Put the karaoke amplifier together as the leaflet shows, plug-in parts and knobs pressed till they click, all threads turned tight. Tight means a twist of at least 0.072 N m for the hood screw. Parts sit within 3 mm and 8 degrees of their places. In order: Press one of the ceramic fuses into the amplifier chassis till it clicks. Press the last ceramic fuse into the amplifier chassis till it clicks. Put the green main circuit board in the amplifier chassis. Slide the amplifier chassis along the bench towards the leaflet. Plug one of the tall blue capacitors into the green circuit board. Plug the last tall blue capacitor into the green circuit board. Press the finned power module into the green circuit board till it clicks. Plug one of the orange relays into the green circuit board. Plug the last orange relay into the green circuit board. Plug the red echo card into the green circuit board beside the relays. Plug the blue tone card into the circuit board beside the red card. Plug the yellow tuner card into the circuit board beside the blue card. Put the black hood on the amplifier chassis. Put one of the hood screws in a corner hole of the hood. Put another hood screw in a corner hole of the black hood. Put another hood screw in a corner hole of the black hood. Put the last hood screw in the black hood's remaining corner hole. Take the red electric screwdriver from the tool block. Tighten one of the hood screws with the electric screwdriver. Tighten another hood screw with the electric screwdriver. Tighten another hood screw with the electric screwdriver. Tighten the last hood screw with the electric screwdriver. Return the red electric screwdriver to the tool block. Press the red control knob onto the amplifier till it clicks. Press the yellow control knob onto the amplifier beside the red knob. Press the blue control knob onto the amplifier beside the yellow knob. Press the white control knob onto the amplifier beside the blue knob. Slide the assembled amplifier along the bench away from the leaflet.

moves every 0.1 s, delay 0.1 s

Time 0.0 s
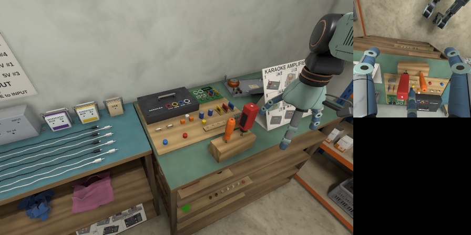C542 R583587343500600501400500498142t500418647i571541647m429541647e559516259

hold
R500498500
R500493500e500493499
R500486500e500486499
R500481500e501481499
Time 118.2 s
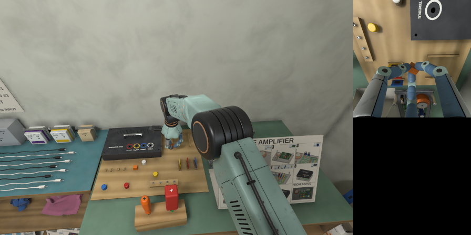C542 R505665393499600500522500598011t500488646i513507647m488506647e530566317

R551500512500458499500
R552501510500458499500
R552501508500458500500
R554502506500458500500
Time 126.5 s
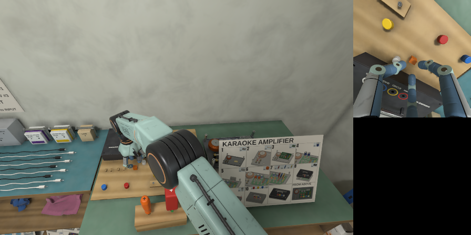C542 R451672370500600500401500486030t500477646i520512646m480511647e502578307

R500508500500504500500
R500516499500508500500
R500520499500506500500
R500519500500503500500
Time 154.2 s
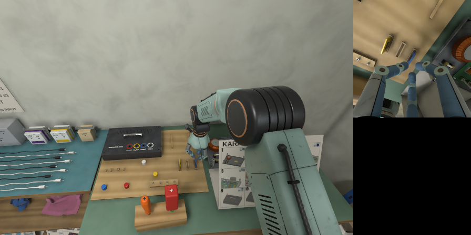C542 R526669377500600499600500508018t500482647i514509646m485509646e541551311

hold
hold
R500490500
R500479500
R500470500
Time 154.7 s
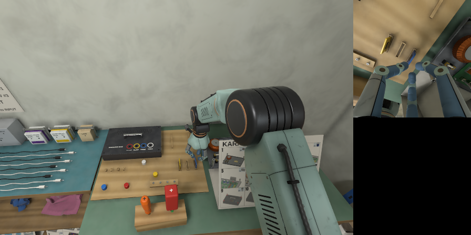C542 R526666377500600500600500508018t500482647i514509646m485509646e541549309

R500466500
R500471501
R500480501500500500500
R500490500
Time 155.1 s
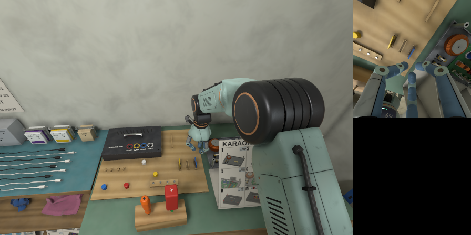C541 R526653377500600500600500508018t500482647i514509646m485509646e542543305

hold
hold
hold
R500509500
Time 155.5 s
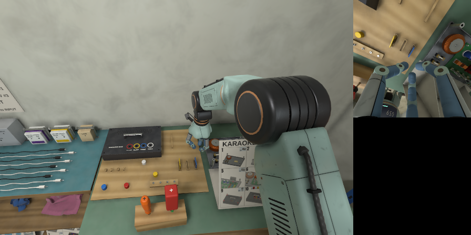C542 R526651377500600500600500508018t500482647i514509646m485509646e542543305

R500519500
R500529501500501500500
R500534501
R500530500
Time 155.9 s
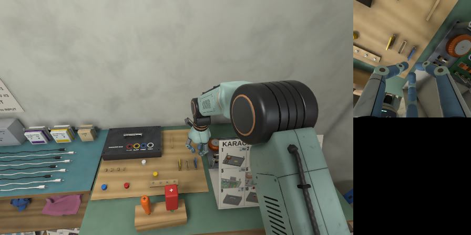C542 R526663377500600500600500507018t500482647i514509646m485509646e541548309

R500522500
R500511500
hold
hold
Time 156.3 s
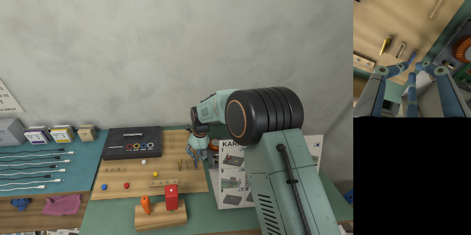C542 R526669377500600500600500507018t500482647i514509646m485509646e541551311

R499508499
R499516499
R500519500
R500519500
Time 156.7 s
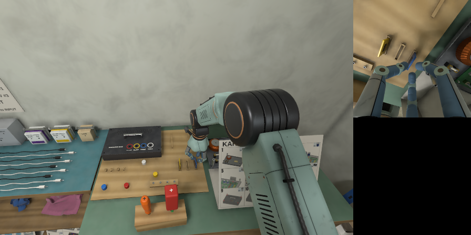C542 R526675377500600500600500507018t500482647i514509646m485509646e540554313

R500515500
R500510500
R500505500
R500502500
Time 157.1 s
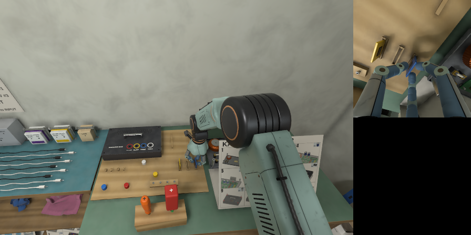C542 R526679377500600500600500507018t500482647i514509646m485509646e540557315

hold
Rt500505500i497498500m504498500
hold
Rt500505500i496498500m504498500
Rt500505500i496498500m504497500
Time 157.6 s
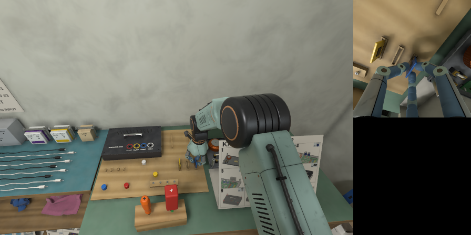C542 R526679377500600500600500507011t500487647i512507646m488507647e540557315

Rt500505500i496498500m504497500
Rt500501500i496497500m505497500
Rt500500499i496497500m500500499
Ri495496500
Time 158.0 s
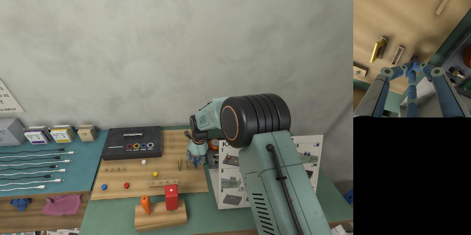C541 R526679377500600500600500507006t500488648i509506647m491506648e540557315

Rt500503499i498498499m502498499
Rt500511495i491494493m512493494
Rt500518491i483489487m520488488
Rt500521487i478486481m523485482
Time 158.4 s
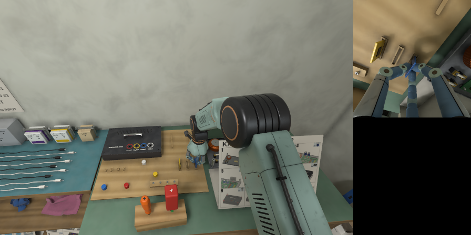C542 R526679377500600500600500507002t500489647i506505646m493505646e540557315

Rt500520488i478486482
Rm522485483
hold
hold
R500491500
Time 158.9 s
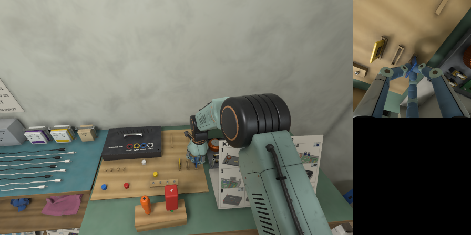C542 R526679377500600500600500507000t500491646i506505646m495505646e540557315

R501482501500498500500
R505478506500492501500
R511480512500484501500
R517483519500474501500
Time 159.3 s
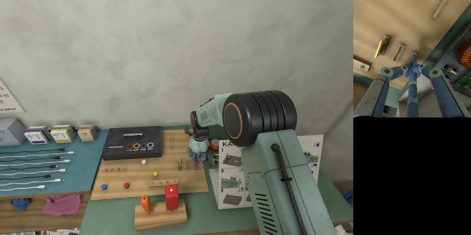C541 R527672379500600500599500515000t500491646i506505646m495505646e542554313

R523485523500466501500
R527488524500462501500
R528490524500460501500
R530493523501459501500
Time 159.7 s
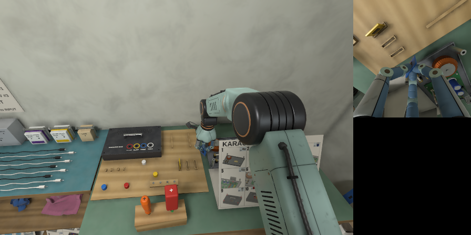C542 R538666389498600500578501562000t500491646i506505646m495505646e548558316

R531494521501458502500
R532495518501457501500
R532496515501458501500
R533497513501458501500
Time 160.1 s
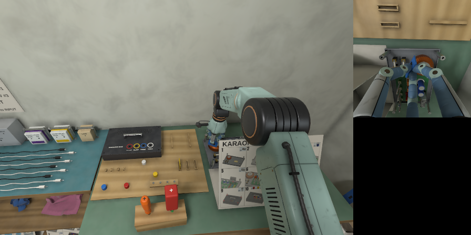C542 R551663397497600500526501597000t500491646i506505646m495505646e555563319

R533498511502458501500
R534499509502457502500
R535499507502457502500
R536500505502458501500
